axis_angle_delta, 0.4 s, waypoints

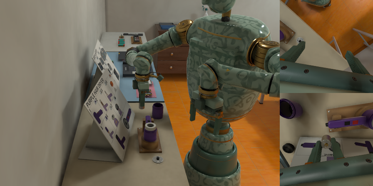R 399 -156 148, -1 -1 -100, 44 90 -2, 27. L 394 243 223, 0 0 -100, 0 100 0, 110. Base. Camera 1132 879 780, -52 -75 -42, -83 56 2

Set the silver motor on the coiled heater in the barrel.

right position: 4.7 11.8 1.9; rotation: 0.87 -0.49 -0.08 0.5; gripper: 1.7
left position: 0.0 0.0 0.0; rotation: -0.98 -0.19 0.02 0.1
base: 0.0 0.0 0.0
